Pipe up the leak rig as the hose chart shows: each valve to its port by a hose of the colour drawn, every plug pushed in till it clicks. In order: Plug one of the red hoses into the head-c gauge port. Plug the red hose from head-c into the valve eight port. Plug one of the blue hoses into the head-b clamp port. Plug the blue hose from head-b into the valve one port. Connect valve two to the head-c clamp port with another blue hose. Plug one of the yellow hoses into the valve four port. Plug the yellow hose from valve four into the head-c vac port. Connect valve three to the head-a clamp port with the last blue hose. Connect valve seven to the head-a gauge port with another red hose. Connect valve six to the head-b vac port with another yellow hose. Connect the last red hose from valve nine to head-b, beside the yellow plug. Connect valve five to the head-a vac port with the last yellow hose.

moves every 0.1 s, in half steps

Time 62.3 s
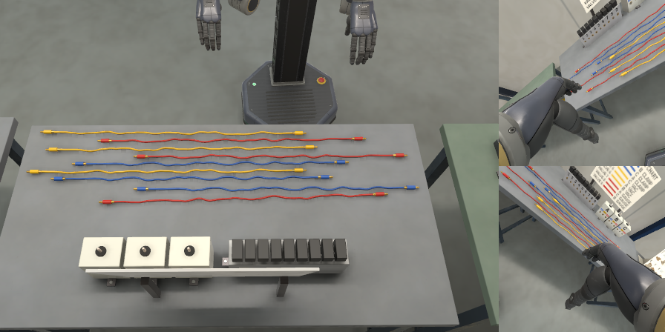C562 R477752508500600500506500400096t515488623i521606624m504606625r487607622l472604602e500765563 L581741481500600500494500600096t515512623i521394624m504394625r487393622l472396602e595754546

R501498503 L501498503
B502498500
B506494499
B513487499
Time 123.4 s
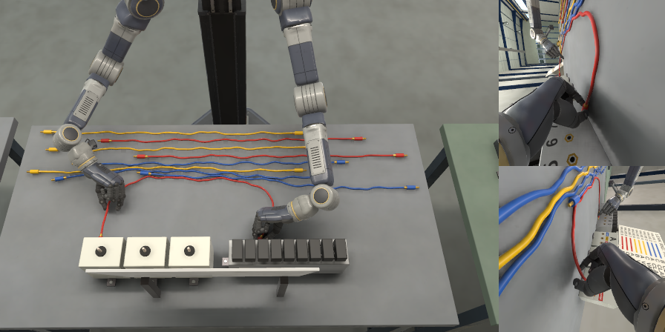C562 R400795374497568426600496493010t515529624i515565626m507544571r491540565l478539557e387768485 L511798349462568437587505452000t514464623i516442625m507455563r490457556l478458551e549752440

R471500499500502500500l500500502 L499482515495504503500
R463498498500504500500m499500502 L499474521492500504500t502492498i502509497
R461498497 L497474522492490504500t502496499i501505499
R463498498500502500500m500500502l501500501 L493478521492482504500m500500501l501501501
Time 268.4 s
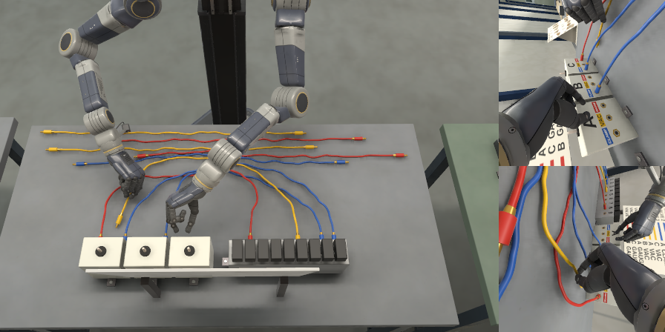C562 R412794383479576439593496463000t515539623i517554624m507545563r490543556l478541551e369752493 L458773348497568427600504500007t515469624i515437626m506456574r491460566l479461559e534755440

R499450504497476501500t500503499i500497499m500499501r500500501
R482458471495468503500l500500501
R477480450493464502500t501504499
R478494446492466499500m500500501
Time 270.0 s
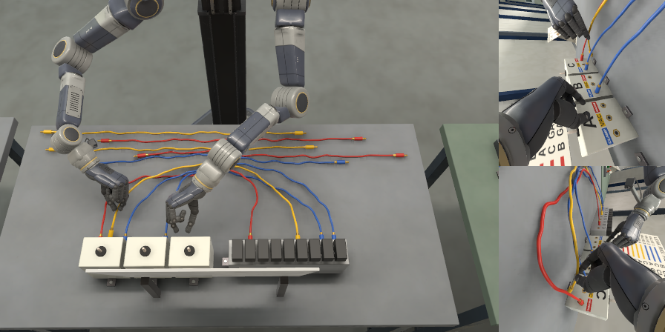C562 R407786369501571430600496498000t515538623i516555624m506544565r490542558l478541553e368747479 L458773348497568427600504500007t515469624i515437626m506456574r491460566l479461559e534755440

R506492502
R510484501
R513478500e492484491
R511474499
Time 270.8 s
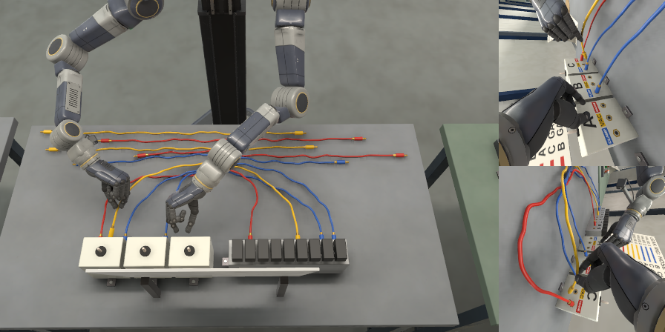C562 R410780369501571430600496498000t515538623i516555624m506544565r490542558l478541553e366743477 L458773348497568427600504500007t515469624i515437626m506456574r491460566l479461559e534755440

hold
hold
hold
hold
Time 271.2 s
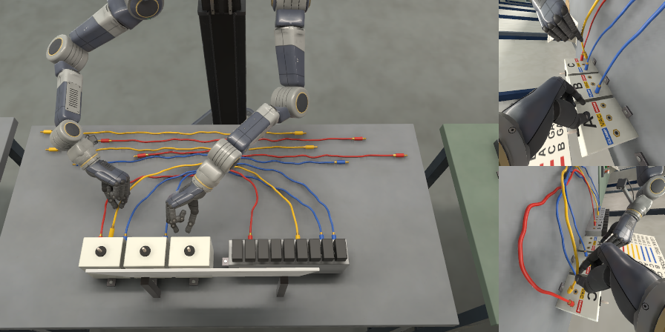C562 R410780369501571430600496498000t515538623i516555624m506544565r490542558l478541553e366743477 L457773348497568427600504500007t515469624i515437626m506456574r491460566l479461559e534755440

R501498504496496501500
R499500504493492502500
R494504504487488502500
R492504506480482502500
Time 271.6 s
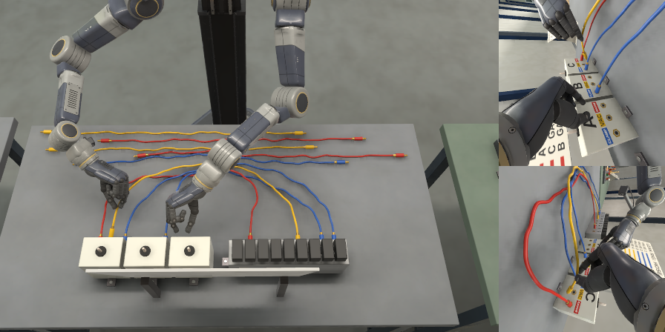C562 R409781369506566425600497506000t515538623i516555624m506544565r490542558l478541553e367746478 L458773348497568427600504500007t515469624i515437626m506456574r491460566l479461559e534755440

R491506508478478503500
R492504506478478503500
R494504506480480502500
R496504505484484503500
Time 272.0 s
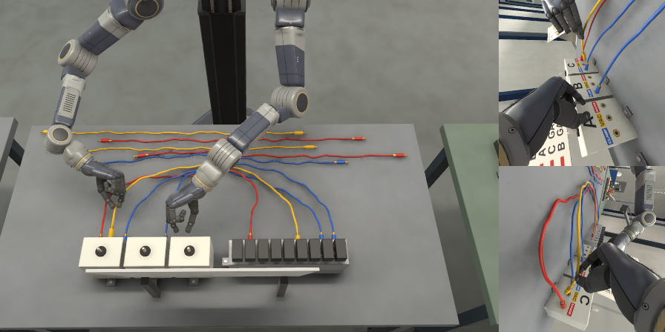C562 R407781370517554417598501521000t515538623i516555624m506544565r490542558l478541553e371751480 L457773348497568427600504500007t515469624i515437626m506456574r491460566l479461559e534755440

R496504505489488503500
R499502504493492502500e501498496
hold
R499498502
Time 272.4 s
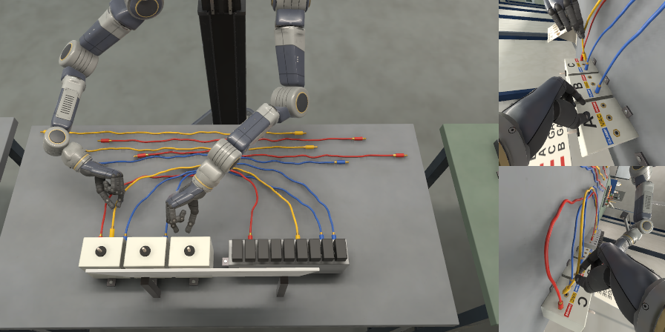C562 R407782370521550416597503526000t515538623i516555624m506544565r490542558l478541553e371752480 L457773348497568427600504500007t515469624i515437626m506456574r491460566l479461559e534754440

hold
hold
hold
hold
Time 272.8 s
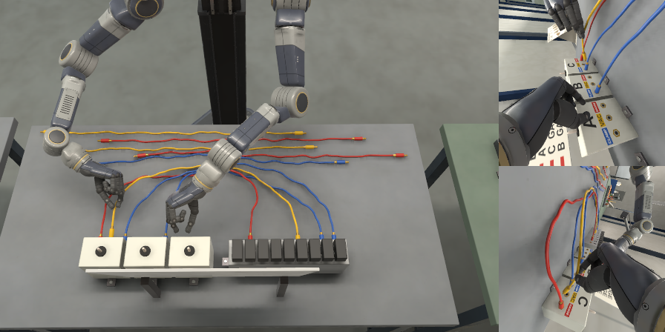C562 R406782370521550416597503526000t515538623i516555624m506544565r490542558l478541553e371752480 L458773348497568427600504500007t515469624i515437626m506456574r491460566l479461559e534754440

hold
R506490500
R511484497
R510486495
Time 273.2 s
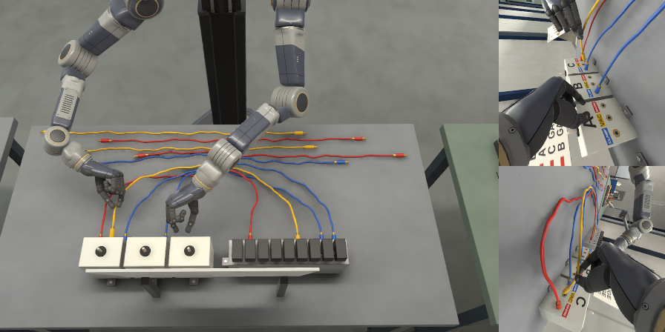C562 R407781369521550416597503526000t515538623i516555624m506544565r490542558l478541553e371751479 L457773348497568427600504500007t515469624i515437626m506456574r491460566l479461559e534754440

R506490494498500499500
R504494493
R504496493
R502498494
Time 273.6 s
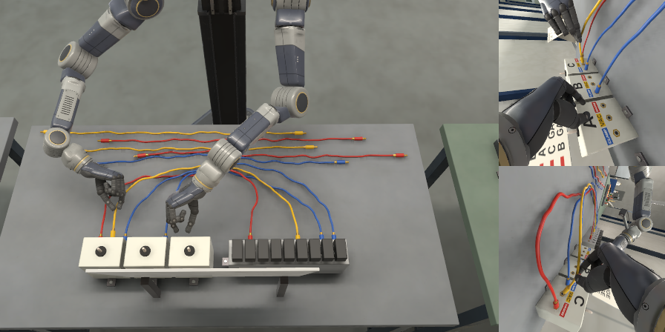C562 R408779367521550416597503526000t515538623i516555624m506544565r490542558l478541553e371751478 L457773348497568427600504500007t515469624i515437626m506456574r491460566l479461559e534754440

R501500496
R501500496
hold
R502498501
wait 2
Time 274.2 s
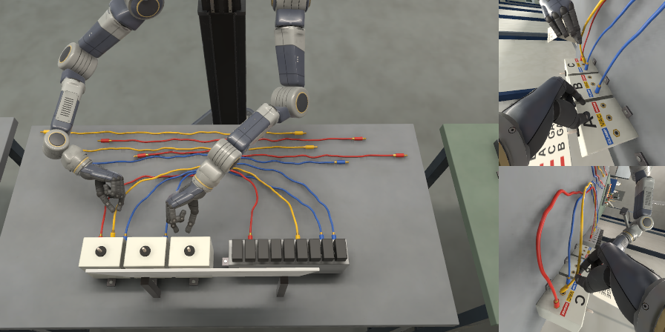C562 R408780366521550416597503526000t515538623i516555624m506544565r490542558l478541553e372751477 L457773348497568427600504500007t515469624i515437626m506456574r491460566l479461559e534754440

R502496507
R503494511
R504494512
R503494509
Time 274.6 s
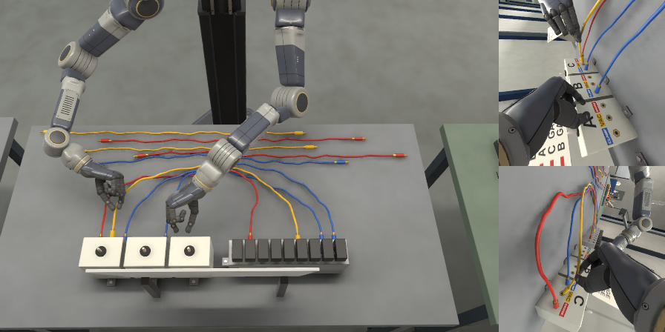C562 R408779368521550416597503526000t515538623i516555624m506544565r490542558l478541553e371751478 L457773348497568427600504500007t515469624i515437626m506456574r491460566l479461559e534754440

hold
hold
hold
hold
